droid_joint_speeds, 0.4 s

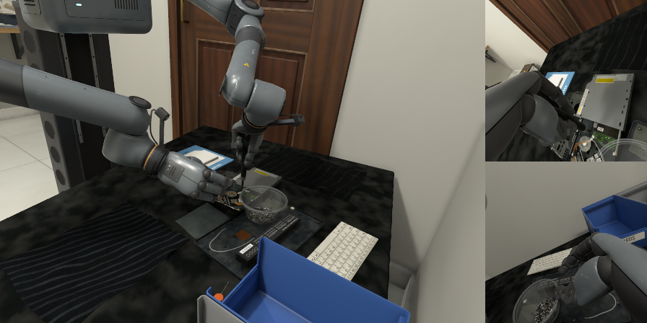R joints 36 50 -73 102 151 32 -16, 542 -29 637, 30 81 -50, 94 -35 1, 8, tips 16 29 123, 25 64 125, 6 44 75, -13 40 67. L joints 62 27 -83 72 89 -105 -160, 490 128 622, -8 -2 -100, 78 -62 -5, 8, tips 16 -34 123, 24 -57 124, 6 -59 124, -14 -43 56. Torso joints 526. Base. Camera 883 -468 960, -50 74 -44, 81 59 7

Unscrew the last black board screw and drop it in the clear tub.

[0.00, 0.00, 0.00, 0.00, 0.00, 0.00, 0.00, 0.92, 0.000, 0.000, 0.000, 0.000, 0.000, 0.000, 0.000, 0.000, 0.000, 0.000, 0.000, 0.000, -0.01, -0.02, 0.00, -0.03, -0.01, 0.01, -0.01, 1.00, 0.000, 0.000, 0.000, 0.000, 0.000, 0.000, 0.000, 0.000, 0.000, 0.000, 0.000, 0.000, 0.000, 0.000, 0.000, 0.000]
